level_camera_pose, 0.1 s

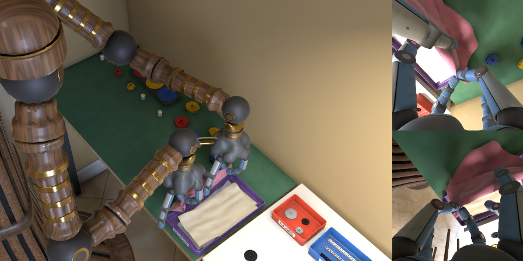R -2 1410 946, 1 100 2, 82 0 -57, 1, tips 0 -6 175, 116 0 177, 2 15 174, -115 0 177. L 142 1409 1063, -2 100 -3, -79 0 61, 0, tips 0 11 175, 115 0 177, -1 -8 174, -115 0 177. Base. Camera 2297, 2 75 66, 100 -3 0
R500852487501600502582500443001t500500500i500500500m500500500r500500500 L536852516498600497421500561000t500500500i500500500m500500500r500500500 B500500500

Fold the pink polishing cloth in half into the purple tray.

R501853486501600502582500443000t500504497m498492496 L537853515498600497421500561000t500495497m501507495
